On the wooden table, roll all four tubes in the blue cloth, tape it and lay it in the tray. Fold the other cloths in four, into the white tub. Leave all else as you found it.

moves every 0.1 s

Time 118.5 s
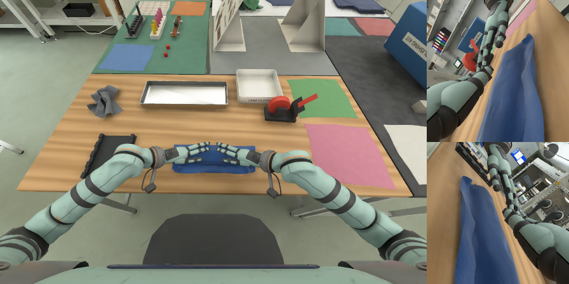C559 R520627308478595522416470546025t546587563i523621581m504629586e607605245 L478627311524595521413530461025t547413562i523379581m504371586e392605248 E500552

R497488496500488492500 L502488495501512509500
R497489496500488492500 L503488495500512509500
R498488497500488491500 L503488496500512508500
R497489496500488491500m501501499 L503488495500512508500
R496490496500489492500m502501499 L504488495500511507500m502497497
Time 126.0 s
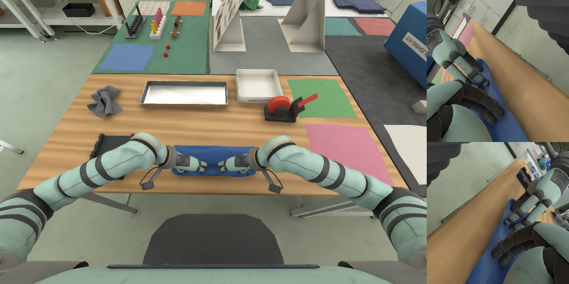C559 R515627300497599515401496510045t512511604i518568605m504568605e606597266 L482627301503599514400504497044t512489604i518433605m503432605e393597266 E500552

R499499492498500500500 L500500492498500500500
R500499492498500500500 L500499492498500500500
R500499492498500500500t501500500 L500499493498500499500t502500500
R500499493498500500500 L500500493498500499500
R500499494 L500500493498500500500
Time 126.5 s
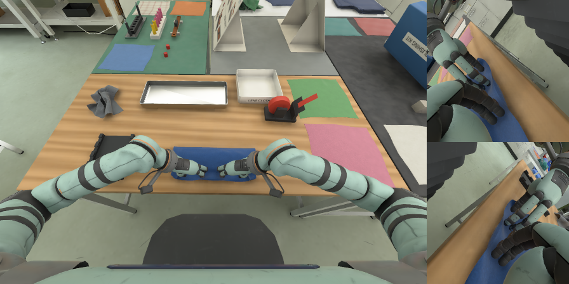C559 R515627296498599511401496510045t512511604i518568605m504568605e606597265 L482627297504599511400504497044t512489604i518433605m503432605e392597265 E500552

R500499495499500500500 L500500494t502500500
R500499496 L500500495499500500500
R500499497499500500500t502500500 Lt503500500
R500499497 L499500498
hold
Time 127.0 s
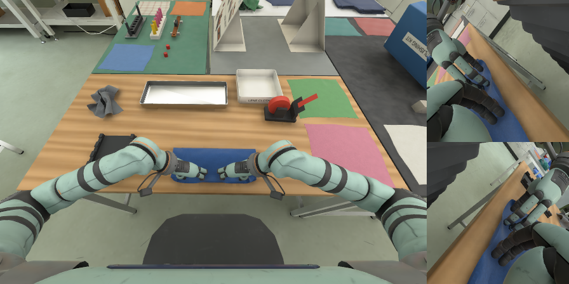C559 R515627294498600509401497510044t513511604i518568605m504568605e607597265 L482627295503600509400503497043t512489604i518433605m503432605e392597265 E500552

L500499499t503500501
Lt503501501
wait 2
R500498500t500500501 L500499499t502501500
R500496500 L500497499
R500493500 L500493500
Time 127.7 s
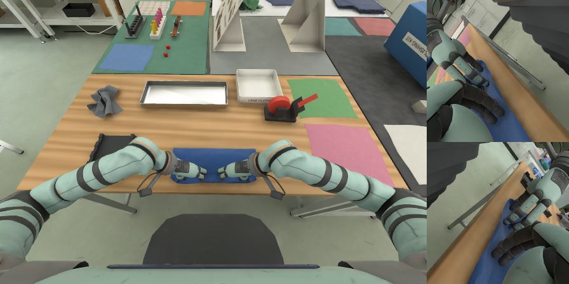C559 R515627294498600509401497510045t513511605i518568605m504568605e607596265 L482627295503600509400503497044t514489605i518433605m503432605e392597265 E500552

R500490501t499500500 L500491502499500500500t499500500
R500492506497500500500t499500499 L500492507496500500500
R500495511494500500500 L501495512495500500500t498500500
R500499512494500500500 L501499512495500500500
R500502509495500500500 L500502509495500500500
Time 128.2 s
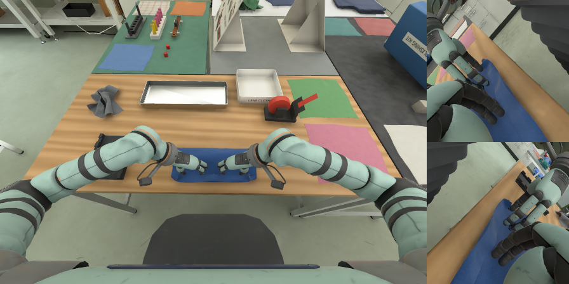C559 R515624298498600502401498511045t513511604i518568605m504568605e606593270 L483624299503600502400503497044t513489605i518433605m503432605e393593271 E500552

R500504503 L500504504
R500505500 L500505500
R500504499 L500503498
R500502499 L500501498
hold
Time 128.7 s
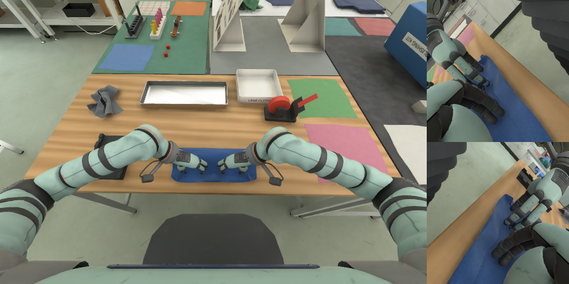C559 R515627300498600500401498511045t513511604i518568605m504568605e606594271 L483627300503600500400503497044t513489605i518433605m503432605e393594271 E500552

L500499500
hold
hold
R500498498 L500499498e502503498
R500499497 L500499497
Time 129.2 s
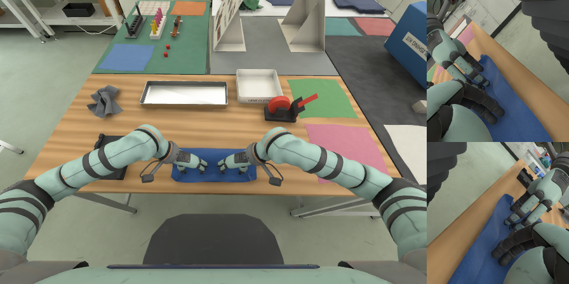C559 R515627299498600500401498511045t513511604i518568605m504568605e606594270 L483627300503600500400503497044t513489605i518433605m503432605e393595270 E500552

R500499495 L500499495
R500499493 L500499493
R500499492 L500499492
R500499491e499504495 L499499491
R499498491 L499498491
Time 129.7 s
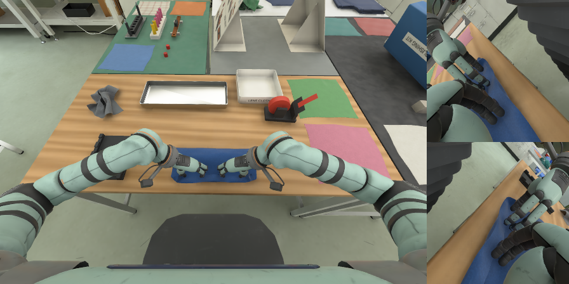C559 R515627296498600500401498511045t513511604i518568605m504568605e606595268 L482627297503600500400503497044t513489605i518433605m503432605e393595268 E500552

R499498491 L500498491
R500499491 L500499491
R500499491 L500499491
R500499491 L500499491499500500500
R500499491499500500500 L500499491
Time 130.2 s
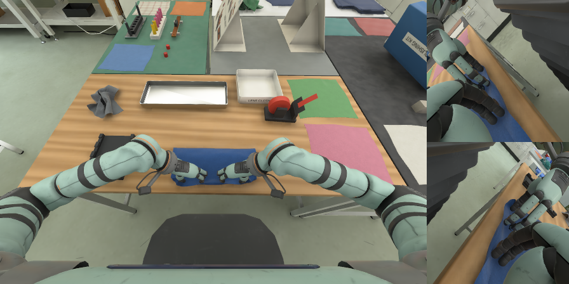C559 R515627292498600500401498511045t513511604i518568605m504568605e607596266 L482627292503600499400503497044t513489605i518433605m503432605e392596266 E500552

R499499491498500500500 L500499491498500500500
R499499491497500500500 L499499491497500500500
R500499491497500500500 L499499492497500500500
R500499492497500500500 L500498492497500500500
R500498494 L500498493498500500500
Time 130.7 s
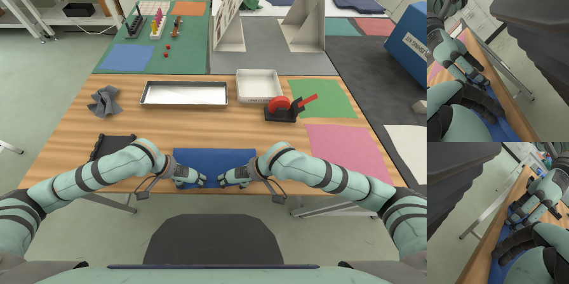C559 R515627287498600495401498511045t513511604i518568605m504568605e607596265 L482627288503600495400503497044t513489605i518433605m503432605e391595265 E500552

R500498495498500500500 L500499495499500500500
R500499496 L500499496499500500500
R500499498 L500499497499500500500
hold
hold
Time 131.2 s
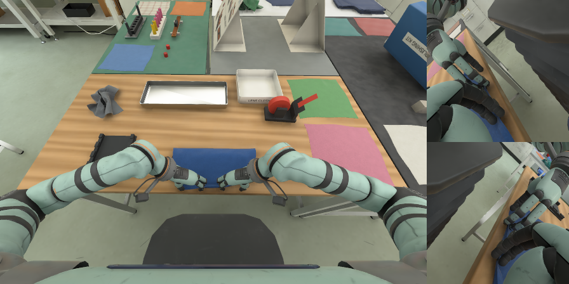C559 R515627286498600493401498511045t513511604i518568605m504568605e607596265 L482627286503600493400503497044t513489605i518433605m503432605e390595265 E500552

hold
R500496499 L500496500
R501493499 L500493500
R502488500 L500489500
R502485502 L500485502e501495508
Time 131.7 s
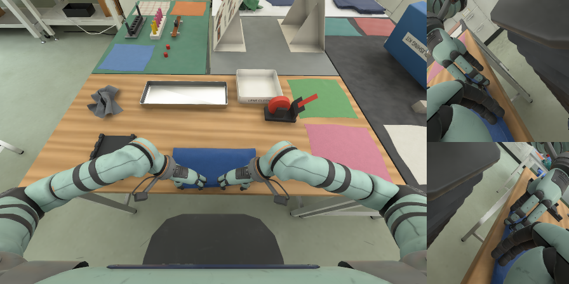C559 R515624286498600493401498511045t513511604i518568605m504568605e608594267 L482625287503600493400503497044t513489605i518433605m503432605e390594267 E500552

R503485508501500500500 L501484507501500500500
R504487513 L501487513502500500500
R504492518502500500500e500494507 L500492518502500500500
R504496520503500500500e499497504 L500496520502500500500
R504497519503500500500e499497504 L500498520503500500500
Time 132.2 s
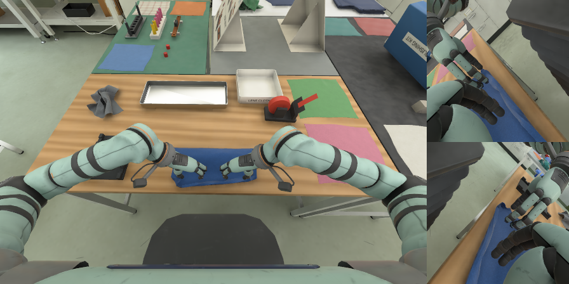C559 R517619294498600496401498511045t513511604i518568605m504568605e609590271 L482619295503600496400503497044t513489605i518433605m503432605e391591272 E500552

R504498518503500500500 L500498518503500500500
R503498514502500500500 L500498514502500500500
R502498511502500500500 L500498510502500500500
R501498507 L499498507
R501499503 L499498504
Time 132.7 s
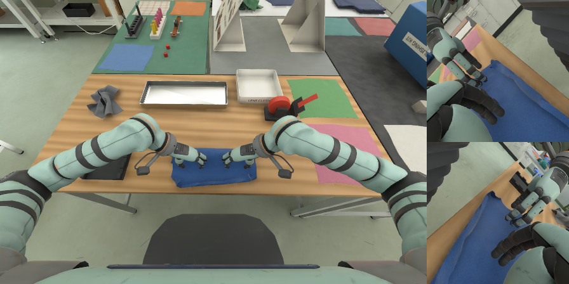C559 R519619302498600500401498510045t513511604i518568605m504568605e608589273 L482619302503600499400503497044t513489605i518433605m503432605e393590275 E500552

L500499501501500500500
hold
R500498499
hold
Rt500497500i500503500m500503500 Lt500503500i500497500m500497500
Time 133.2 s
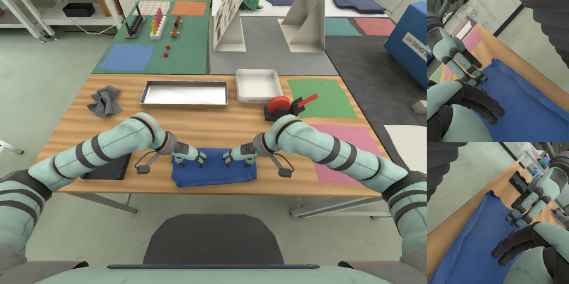C559 R519619302498600500401498511045t513511604i518568605m504568605e609588273 L482619303503600500400503497044t513489605i518433605m503432605e393590275 E500552

R501500499t500492500i500508500m500508500 L498500499t500508500i500491500m500491500
R502502500t500491500i500509500m500509500 L496501498t500509500i500490500m500490500
R504504500 L493504497
R506506500t500496500 L491507497
R505509500 L491509497
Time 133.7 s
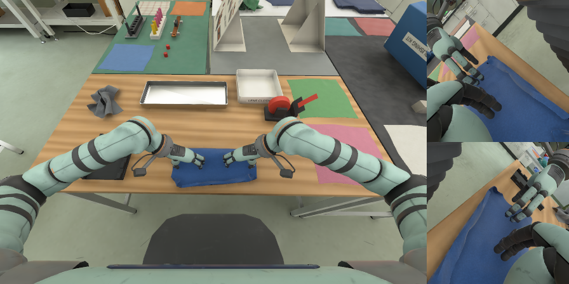C559 R521622303498600500401498511063t512501604i518577605m504577606e610589271 L479622302503600500400503497063t513498605i518423605m503422605e391590272 E500552

R504511500 L493510497
R502510500 L496509498
R501508500 L499508499
R500505499 L500505499
R500503499 L500502499
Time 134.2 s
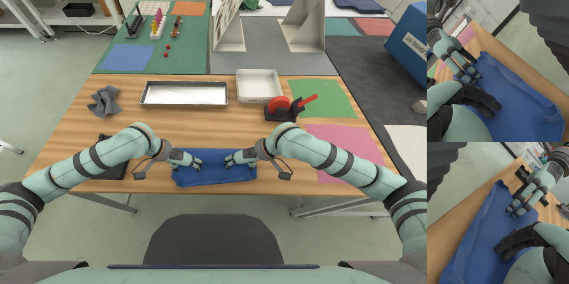C559 R522627303498600500401498511064t512501604i518577605m504577605e610591268 L477627302503600500400503497064t513499605i518422605m503422605e390592268 E500552

hold
Rm500501500
L500499499
hold
hold
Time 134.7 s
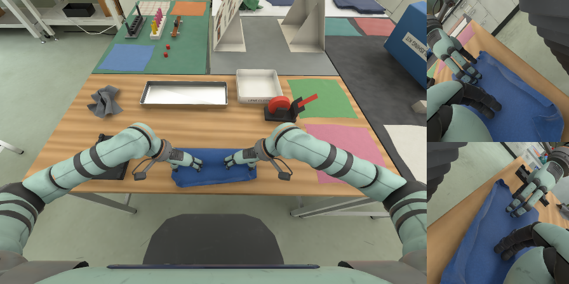C559 R522627303498600500401498511064t512501604i518577605m504578605e610591268 L477627302503600500400503497064t513499605i518422605m503422605e390592268 E500552

R500499498 L500499498e502504497
R500499496 L500499496e501504496
R501499493m499500500 L500498494
R501498491 L499498491
R500498489 L499499489
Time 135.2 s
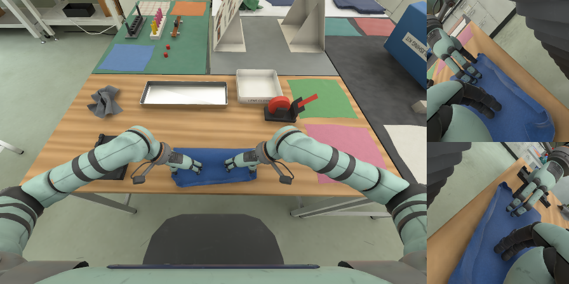C559 R522627300498600500401498511064t512501604i518577605m503578605e610592267 L477627299503600500400503497064t513499605i518422605m503422605e389593266 E500552

R500499488 L500499488
R501499488m501500500 L500498488
R501499487 L499499488
R501499487 L499499488
R501498488e502504493 L499498488
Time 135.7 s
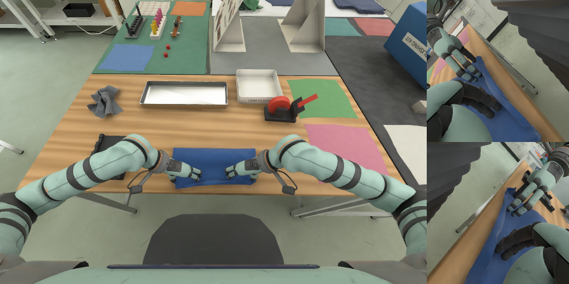C559 R523627294498600500401498511064t512501604i518577605m504578605e612592263 L477627293503600500400503497064t513499605i518422605m503422605e388594263 E500552

R501498488498500500500e501503494 L499498488497500500500
R501499488496500500500 L499499488495500500500
R501499488495500500500 L499499489495500500500
R501499488495500500500 L499499489495500500500
R501498489495500500500 L499498489495500500500
